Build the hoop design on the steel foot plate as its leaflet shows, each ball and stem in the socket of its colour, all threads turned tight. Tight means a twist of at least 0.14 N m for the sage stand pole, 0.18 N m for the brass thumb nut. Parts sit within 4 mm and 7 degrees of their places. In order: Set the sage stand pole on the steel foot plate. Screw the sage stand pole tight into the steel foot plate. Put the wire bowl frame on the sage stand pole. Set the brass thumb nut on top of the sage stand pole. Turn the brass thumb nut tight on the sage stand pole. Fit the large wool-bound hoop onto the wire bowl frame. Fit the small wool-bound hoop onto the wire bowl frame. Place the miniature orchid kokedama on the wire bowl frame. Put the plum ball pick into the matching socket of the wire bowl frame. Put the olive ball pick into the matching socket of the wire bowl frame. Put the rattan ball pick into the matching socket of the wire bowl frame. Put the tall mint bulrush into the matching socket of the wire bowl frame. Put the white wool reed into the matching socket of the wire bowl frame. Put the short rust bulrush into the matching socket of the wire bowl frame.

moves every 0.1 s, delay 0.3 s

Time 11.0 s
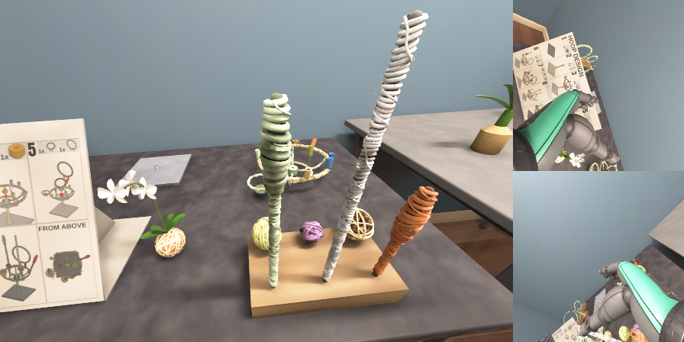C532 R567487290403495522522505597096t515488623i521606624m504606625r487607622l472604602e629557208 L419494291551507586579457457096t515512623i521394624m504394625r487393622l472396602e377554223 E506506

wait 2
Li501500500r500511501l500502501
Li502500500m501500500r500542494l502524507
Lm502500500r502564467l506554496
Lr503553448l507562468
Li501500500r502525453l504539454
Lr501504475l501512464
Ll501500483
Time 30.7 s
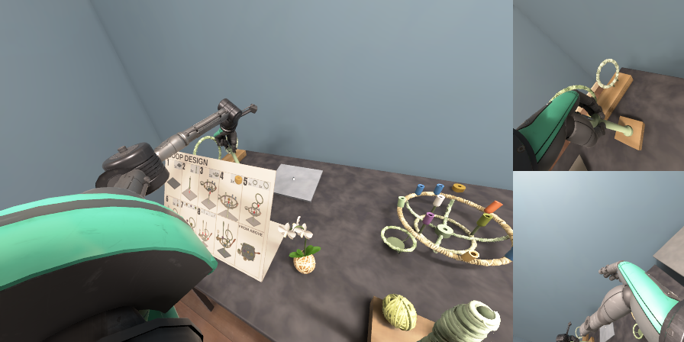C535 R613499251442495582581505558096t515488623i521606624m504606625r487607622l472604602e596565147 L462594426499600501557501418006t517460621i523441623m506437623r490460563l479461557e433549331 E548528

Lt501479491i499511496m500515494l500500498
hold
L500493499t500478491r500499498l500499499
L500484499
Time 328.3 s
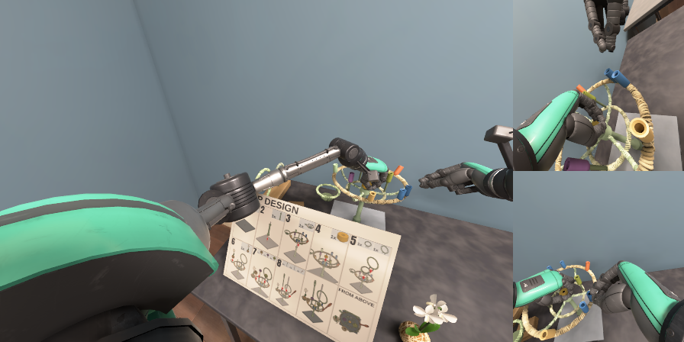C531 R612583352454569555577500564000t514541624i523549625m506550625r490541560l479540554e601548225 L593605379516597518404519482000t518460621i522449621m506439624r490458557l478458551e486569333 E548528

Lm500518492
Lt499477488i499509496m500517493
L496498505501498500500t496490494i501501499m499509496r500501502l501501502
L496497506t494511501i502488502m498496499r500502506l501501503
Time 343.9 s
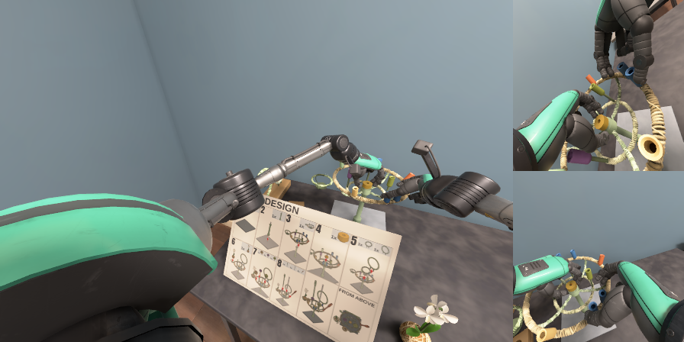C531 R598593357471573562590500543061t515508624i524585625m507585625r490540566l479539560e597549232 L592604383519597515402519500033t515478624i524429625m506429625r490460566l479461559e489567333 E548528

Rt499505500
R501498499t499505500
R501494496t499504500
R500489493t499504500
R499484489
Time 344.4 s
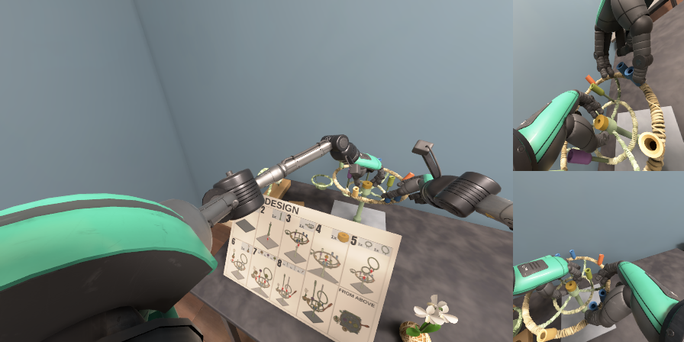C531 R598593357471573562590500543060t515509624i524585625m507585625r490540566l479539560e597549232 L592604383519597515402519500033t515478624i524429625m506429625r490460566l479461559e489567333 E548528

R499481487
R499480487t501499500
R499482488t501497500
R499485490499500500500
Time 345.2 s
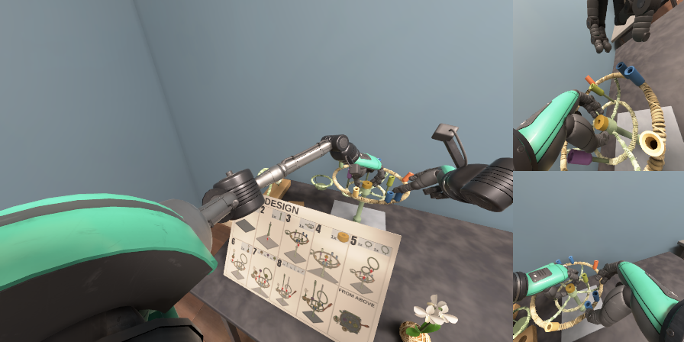C531 R598581350471573562590500543059t515511624i524585625m507585625r490540566l479539560e602543225 L592604383519597515402519500033t515478624i524429625m506429625r490460566l479461559e489567333 E548528

hold
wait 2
R499499500
hold
hold
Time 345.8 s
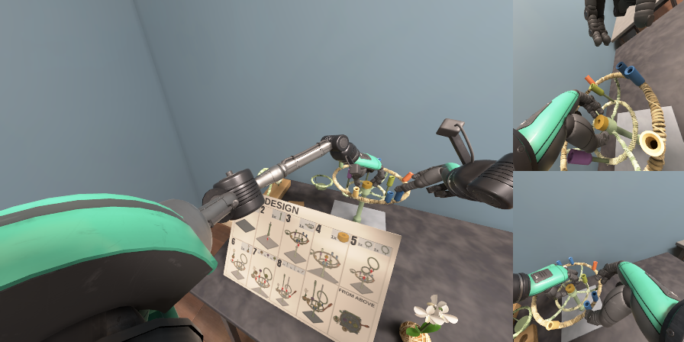C531 R598579348471573561590500543060t515509624i524585625m507585625r490540566l479539560e603542223 L592604383519597515402519500033t515478624i524429625m506429625r490460566l479461559e489567333 E548528

hold
R499500500
R497499500501500504500e501497498
R494497499503501510500e502497497
R490494498505503516500e503499495
R486490497507505523500e504500493
R482486496508506531500e506501489
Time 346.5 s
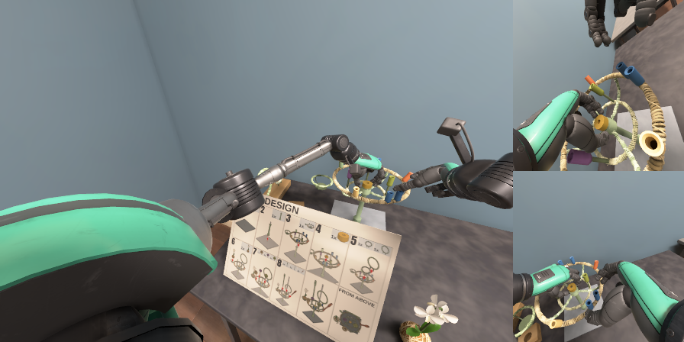C532 R597579348468571562590503543060t515509624i524585625m507585625r490540566l479539560e603541223 L591604383519597515402519500033t515478624i524429625m506429625r490460566l479461559e489567333 E548528

R480481495509507538500e507501486
R480476493509509544500e508500484
R481469490509510550500e508499482
R483463488509511556500e509501478
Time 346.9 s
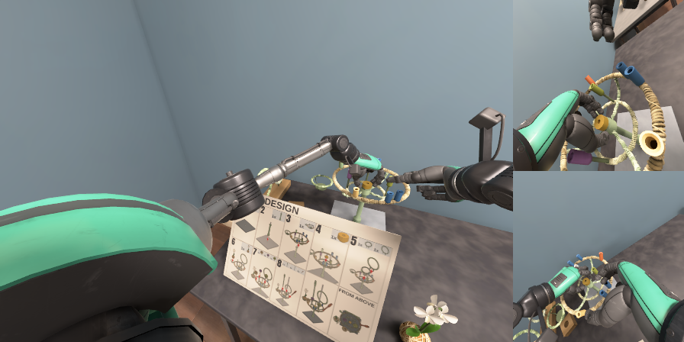C531 R590573348450548572586533538060t515509624i524585625m507585625r490540566l479539560e605541220 L592604383519597515402519500033t515478624i524429625m506429625r490460566l479461559e489567333 E548528

R487456485508511561500e509500476
R493455482505511565500e508501476
R499452480504511569500e507501475
R503453477502510572500e507502473
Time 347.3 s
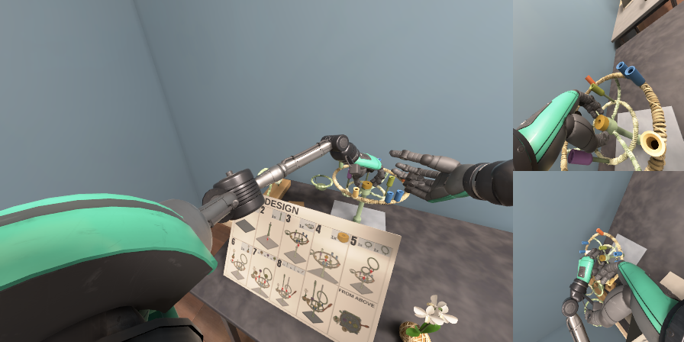C531 R582558344446495584546582535060t515509624i524585625m507585625r490540566l479539560e608541213 L592604383519597515402519500033t515478624i524429625m506429625r490460566l479461559e489567333 E548528

R508456474501508573500e506503472
R512459472500506574500e505503472
R515463472500505573500
R516470471499503572500
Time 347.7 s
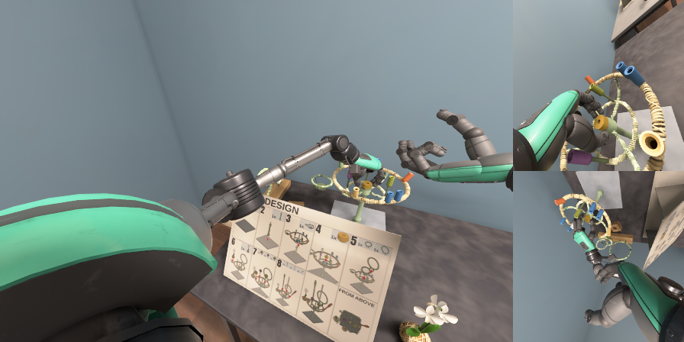C531 R584537335490455589459583538060t515509624i524585625m507585625r490540566l479539560e612541202 L592604383519597515402519500033t515478624i524429625m506429625r490460566l479461559e489567333 E548528

R516474471499501570500
R515481472500501567500e500505474
R514486474500501563500e499501476
R512489475501500558500e498500479
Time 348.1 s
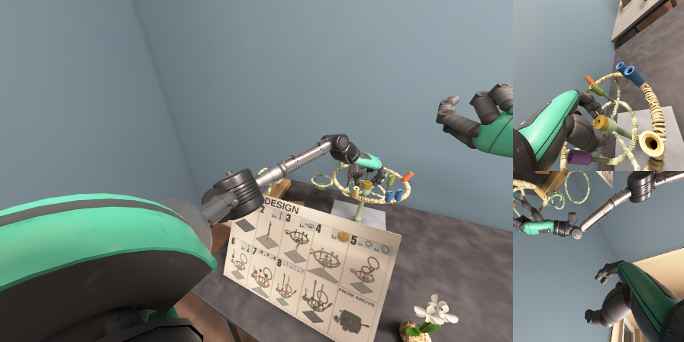C532 R592523323539474589409506541060t515509624i524585625m507585625r490540566l479539560e613540190 L591604383519597515402519500033t515478624i524429625m506429625r490460566l479461559e489567333 E548528

R511494477501500553500e498501479
R509496480501500548500e498501482
R507498482501500541500e498501483
R505501485501501534500e498501486
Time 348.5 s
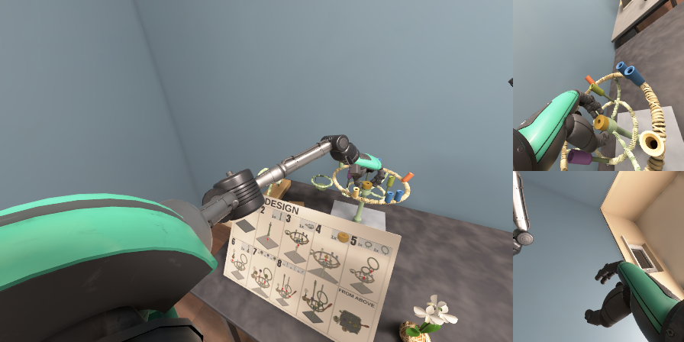C531 R599519312544515589439432541060t515509624i524585625m507585625r490540566l479539560e613541179 L592604383519597515402519500033t515478624i524429625m506429625r490460566l479461559e489567333 E548528

R504500488501501527500e498499488
R503501491501501520500e498498492
R502501494501501513500
R501500497500501507500
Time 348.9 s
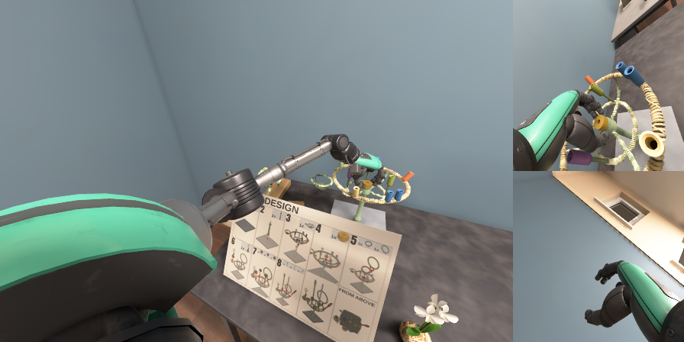C532 R601519305529535589487409540060t515509624i524585625m507585625r490540566l479539560e612541172 L591604383519597515402519500033t515478624i524429625m506429625r490460566l479461559e489567333 E548528

hold
hold
R499500500
hold
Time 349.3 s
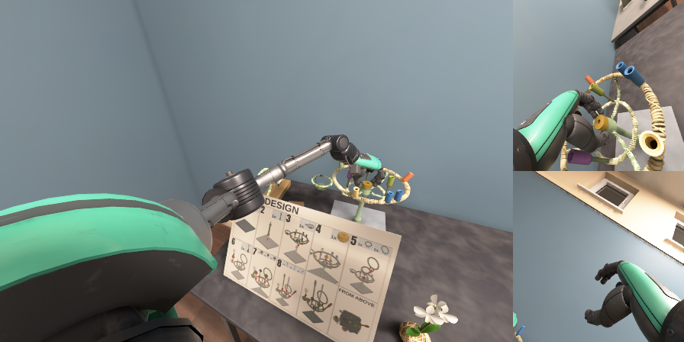C531 R602520303524539589503408539060t515509624i524585625m507585625r490540566l479539560e611541170 L592604383519597515402519500033t515478624i524429625m506429625r490460566l479461559e489567333 E548528

R500500499
R503500498500500501500
R507500496500501504500
R511501494499501508500
R516502490498502511500e497502490
R521503487498503513500e496503487
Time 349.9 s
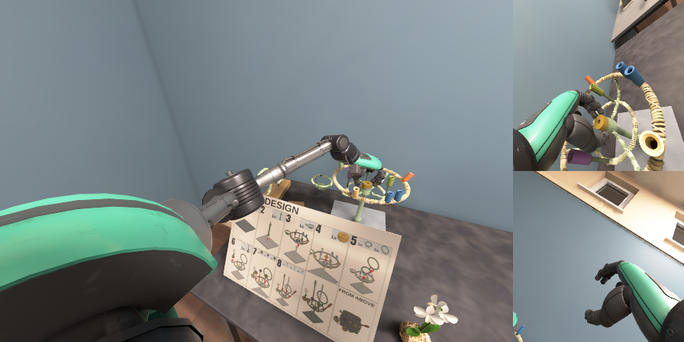C531 R602520302524539589504408540060t515509624i524585625m507585625r490540566l479539560e611541169 L592604383519597515402519500033t515478624i524429625m506429625r490460566l479461559e489567333 E548528

R524504483499504516500e495503483
R526503480499504520500e493501480
R527503476499504522500e492503478
R527502473500505523500e490500476
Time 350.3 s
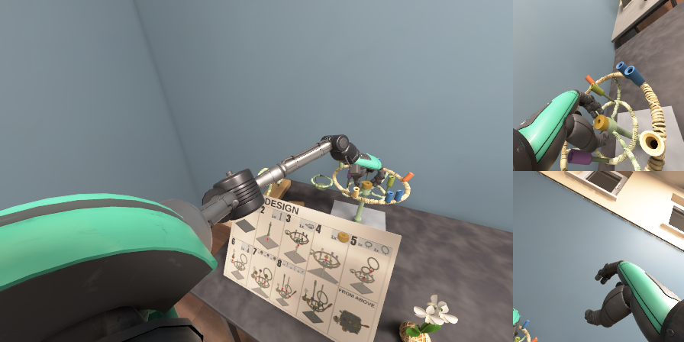C531 R608521298520544587518411541060t515509624i524585625m507585625r490540566l479539560e610542165 L592604383519597515402519500033t515478624i524429625m506429625r490460566l479461559e489567333 E548528

R527504470500505525500e488500474
R526499467501504527500e486498474
R523499465502504528500
R520497464504504528500
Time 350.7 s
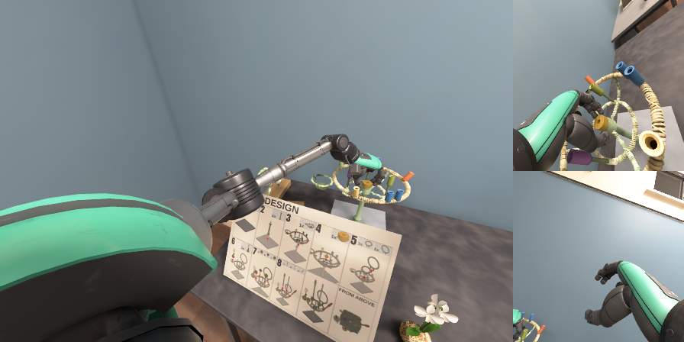C532 R619523288510550586548422540060t515509624i524585625m507585625r490540566l479539560e607542156 L591604383519597515402519500033t515478624i524429625m506429625r490460566l479461559e489567333 E548528

R517492463505504528500
R513490463506504528500
R509487464506504527500
R506485466506503525500e477487478 Le500500499
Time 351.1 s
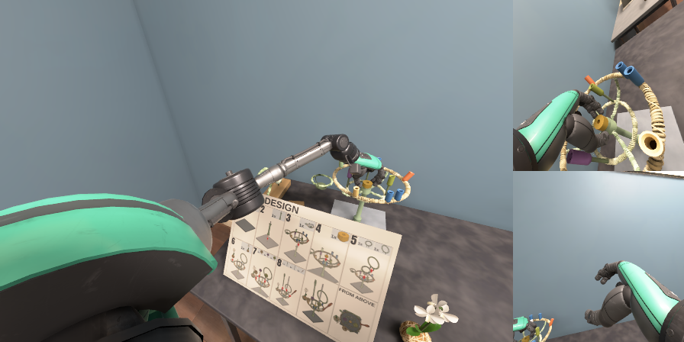C532 R629522274495548588577446533060t515509624i524585625m507585625r490540566l479539560e600541144 L591604383519597515402519500033t515478624i524429625m506429625r490460566l479461559e488567333 E548528

R503484468505502522500e476483479
R499486471503501519500e477483482
R497487474501500515500e478483485
R494490479498498510500e480480489
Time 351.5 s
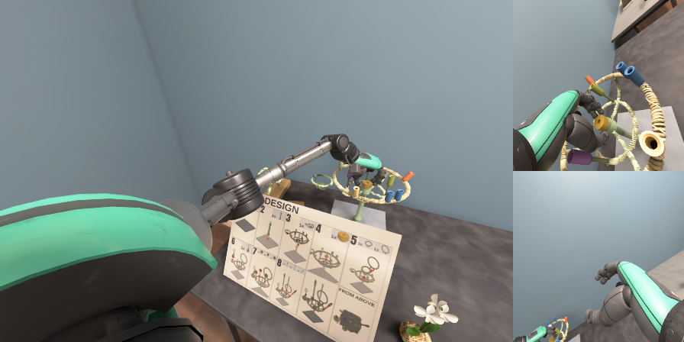C532 R633517258484535592594478525060t515509624i524585625m507585625r490540566l479539560e590537133 L591604383519597515402519500033t515478624i524429625m506429625r490460566l479461559e489567333 E548528

R491496484494496505500e482479492
R488499488491494501500e485479496
R486502492489492498500e488479499
R485503495488490496500e491481501
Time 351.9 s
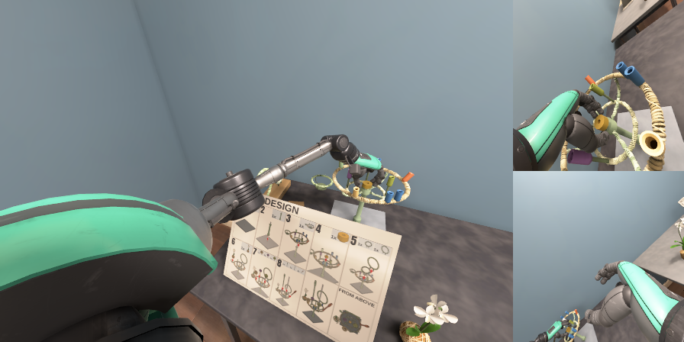C531 R632512247477529593597499524060t515509624i524585625m507585625r490540566l479539560e581529127 L592604383519597515402519500033t515478624i524429625m506429625r490460566l479461559e489567333 E548528

R486503497490490495500e493483502
R487503499492490495500e496486503
R489502500494492496500e497489503
R491502500495494497500e498492503
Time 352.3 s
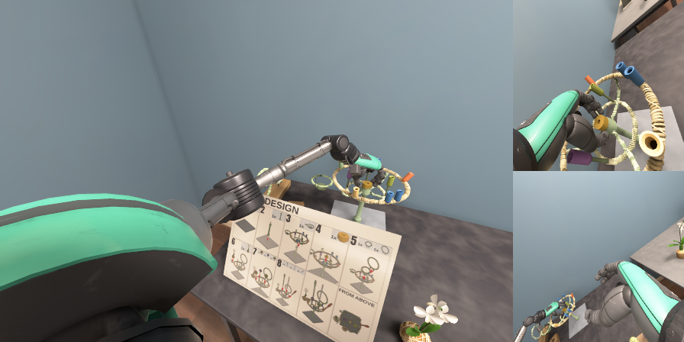C531 R626513243468543585594502534060t515509624i524585625m507585625r490540566l479539560e575520125 L592604383519597515402519500033t515478624i524429625m506429625r490460566l479461559e489567333 E548528

R494501500497495498500e499495502
R497500500e500497501
Re500499500
R499500500500500500500
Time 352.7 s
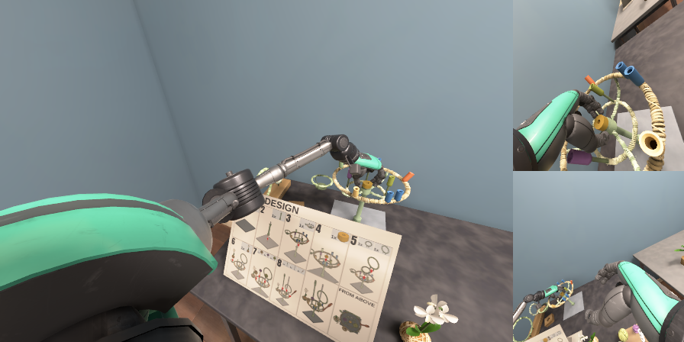C532 R621514243462553576589500545060t515509624i524585625m507585625r490540566l479539560e573514126 L591604383519597515402519500033t515478624i524429625m506429625r490460566l479461559e489567333 E548528

hold
hold
hold
R500500501
R498501504499498500500
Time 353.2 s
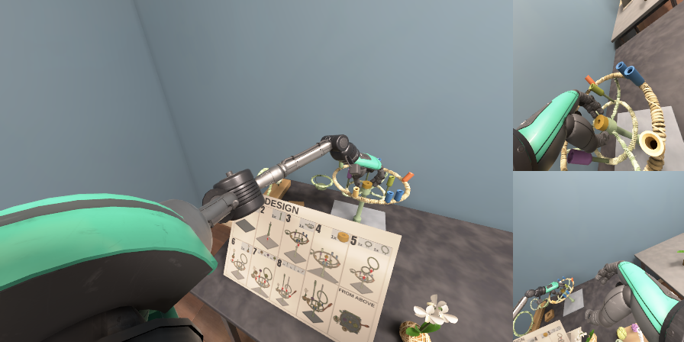C531 R620515243460554574588500547060t515509624i524585625m507585625r490540566l479539560e573514127 L592604383519597515402519500033t515478624i524429625m506429625r490460566l479461559e489567333 E548528

R496503507499497500500
R494505510499496500500
R493507513499495500500
R491508515498494500500
R490508516499493500500
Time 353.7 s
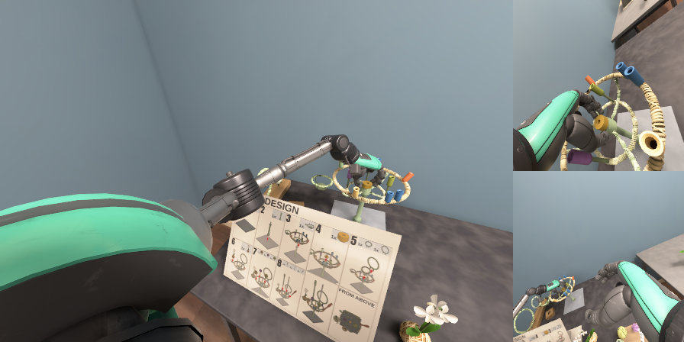C531 R619515244459555573587500549060t515509624i524585625m507585625r490540566l479539560e575514128 L592604383519597515402519500033t515478624i524429625m506429625r490460566l479461559e489567333 E548528

R489509517499492500500
R489510517500492500500e518510510
R489510516501493501500e518514509
R489510514502493502500e518517509
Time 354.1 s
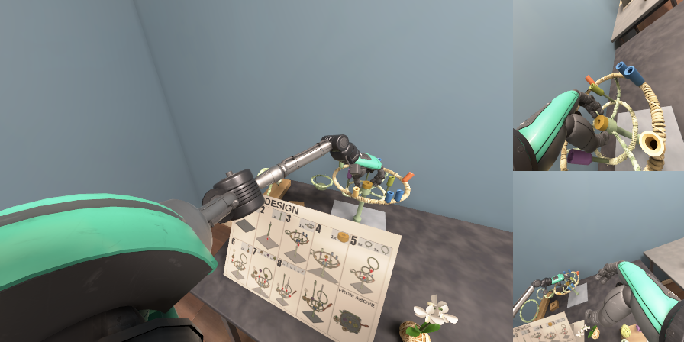C531 R615519250452556568582501557060t515509624i524585625m507585625r490540566l479539560e581515131 L592604383519597515402519500033t515478624i524429625m506429625r490460566l479461559e489567333 E548528

R491509512502493502500e517519508
R493509509503494502500e515522507
R497509506504495503500e512524505
R500509502505496503500e509526503
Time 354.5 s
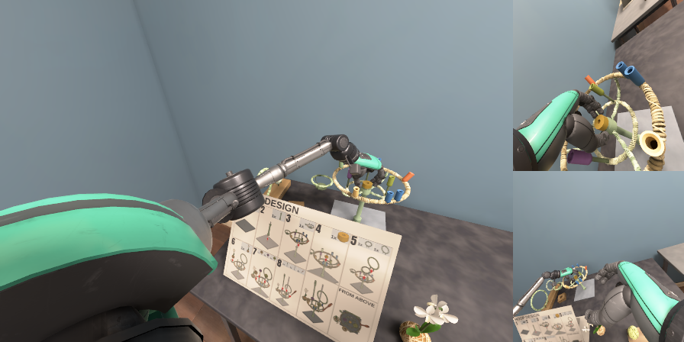C531 R610523257444555562575502566060t515509624i524585625m507585625r490540566l479539560e588520135 L592604383519597515402519500033t515478624i524429625m506429625r490460566l479461559e489567333 E548528

R504509498505498503500e506528500
R508508494505500503500
R512509490504502502500
R515510486504504502500e495529493
